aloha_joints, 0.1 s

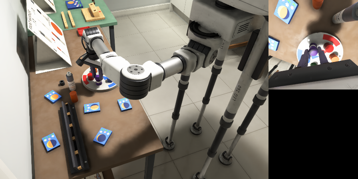R joints -15 98 92 114 83 85 52, 576 -305 824, 0 0 -100, 50 -87 0, 30. Torso joints 544. Base. Camera 870 481 1534, -39 -60 -70, -84 54 1
[-0.253, 1.712, 1.602, 1.982, 1.456, 1.488, 0.900, 0.28, 0.544, 0.000, 0.000, 0.000]

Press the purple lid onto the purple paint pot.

[-0.255, 1.711, 1.602, 1.984, 1.459, 1.485, 0.900, 0.18, 0.544, 0.000, 0.000, 0.000]
